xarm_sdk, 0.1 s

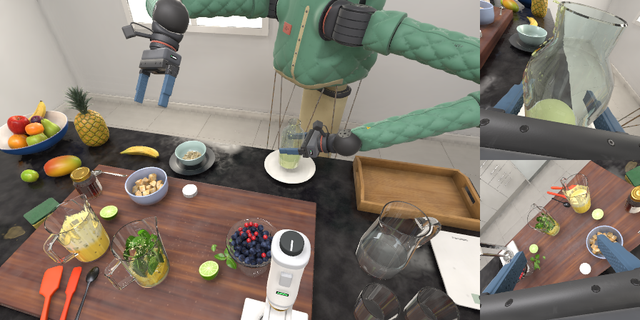R 872 312 404, 55 39 -74, 31 -92 -25, 110. L 449 370 123, 50 -80 -34, -85 -53 1, 83. Camera 967 926 718, -36 -64 -67, -86 51 -2
right.set_servo_cartesian([872.1, 312.0, 404.3, -161.5, -38.9, 6.8])
right.set_gripper_position(849)
left.set_servo_cartesian([449.1, 370.1, 123.0, 178.5, -70.3, -56.5])
left.set_gripper_position(639)

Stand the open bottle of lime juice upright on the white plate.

right.set_servo_cartesian([872.0, 311.6, 404.1, -161.5, -38.9, 6.8])
left.set_servo_cartesian([447.1, 369.4, 121.3, 178.2, -70.1, -56.3])
left.set_gripper_position(560)
